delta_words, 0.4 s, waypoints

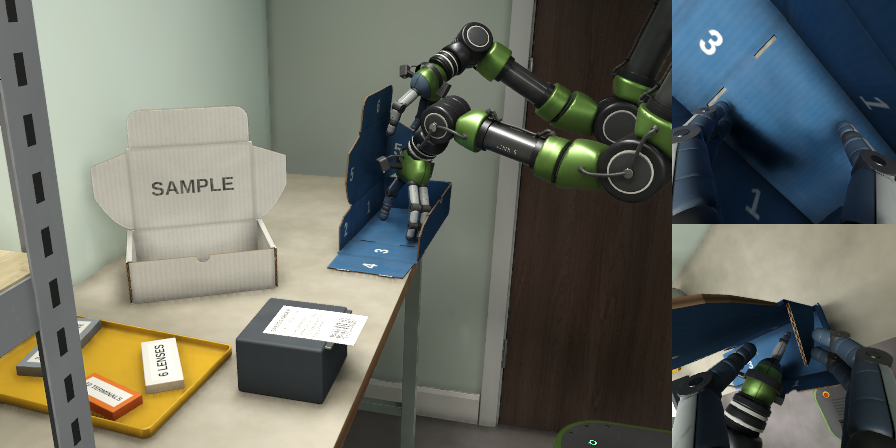R 136 299 1409, -47 88 -7, 57 37 74, 60, tips 0 -40 145, 12 39 147, -12 37 147. L 126 459 1298, -22 97 -11, -38 2 93, 119, tips 0 69 146, 12 -67 147, -12 -67 147. Base. Camera 1279, 0 33 94, 100 0 0

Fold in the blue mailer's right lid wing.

R right 20 up 27 away 62 tipaway 1 ccw 12 tipright 3 close 1t500500500i500500500m500499499 L left 2 down 15 away 2 tipaway 3 tipleft 2 close 15t500500500i500500500m500541504 B500500500
